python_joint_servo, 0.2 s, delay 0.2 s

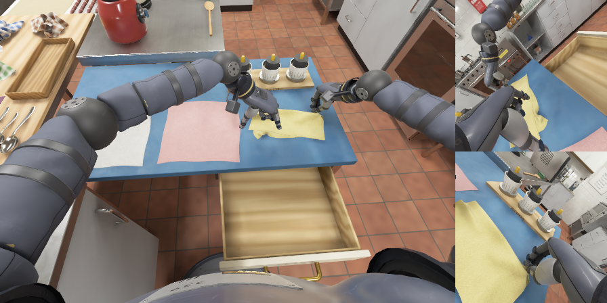R joints 50 61 -63 90 58 -46 23, 598 -356 882, 2 0 -100, 99 17 2, 0, tips 17 50 121, 24 55 125, 7 49 123, -10 43 56, -22 42 51. L joints 71 2 -83 63 97 -58 -45, 525 -145 912, 0 -1 -100, 12 99 -1, 69, tips 15 11 123, 15 -103 125, 6 -44 74, -10 -40 66, -21 -39 59. Torso joints 732. Base. Head -5 58. Camera 119 -6 1429, 53 -5 -85, -9 -100 0
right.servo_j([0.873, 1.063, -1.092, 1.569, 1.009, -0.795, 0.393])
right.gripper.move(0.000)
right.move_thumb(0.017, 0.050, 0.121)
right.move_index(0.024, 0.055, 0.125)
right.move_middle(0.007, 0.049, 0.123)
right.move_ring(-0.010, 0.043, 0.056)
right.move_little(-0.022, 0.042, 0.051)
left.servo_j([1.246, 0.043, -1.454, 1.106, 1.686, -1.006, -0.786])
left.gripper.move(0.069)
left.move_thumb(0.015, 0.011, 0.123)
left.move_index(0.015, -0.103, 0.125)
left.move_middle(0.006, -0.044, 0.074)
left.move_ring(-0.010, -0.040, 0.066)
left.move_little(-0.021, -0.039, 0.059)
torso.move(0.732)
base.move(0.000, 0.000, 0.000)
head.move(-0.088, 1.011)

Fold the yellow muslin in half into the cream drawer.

right.move_thumb(0.019, 0.065, 0.113)
right.move_index(0.021, 0.042, 0.119)
right.move_middle(0.005, 0.043, 0.119)
right.move_little(-0.021, 0.042, 0.051)
left.servo_j([1.236, 0.021, -1.458, 1.078, 1.676, -0.993, -0.782])
left.gripper.move(0.039)
left.move_thumb(0.015, -0.012, 0.125)
left.move_index(0.015, -0.083, 0.126)
left.move_middle(0.006, -0.043, 0.075)
